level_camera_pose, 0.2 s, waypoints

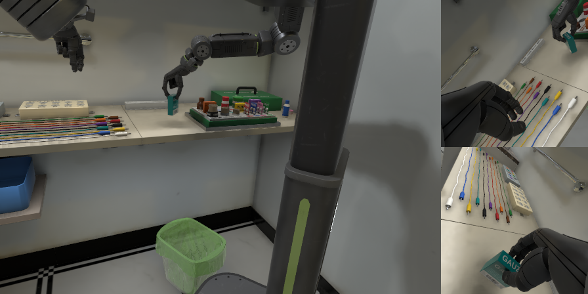R -160 202 1045, 0 100 -1, -97 0 24, 16, tips 12 24 104, 20 53 105, 5 53 105, -8 33 49, -17 33 45. L -384 95 796, 0 100 0, 22 0 -98, 9, tips 13 -28 104, 20 -50 105, 5 -50 105, -8 -34 55, -18 -33 50. Base. Camera 1107, 2 35 94, 100 -7 0
R460551511500600499403500524016t500500500i500500500m500500500r500500500l500500500 L404524449500600500522500402009t500500500i500500500m500500500r500500500l500500500 B500500500

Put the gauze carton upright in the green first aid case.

R469541515500600500409500541002t501510497i499494498m500496498r499501498l500501499 L404524449500600500522500402010m499499500
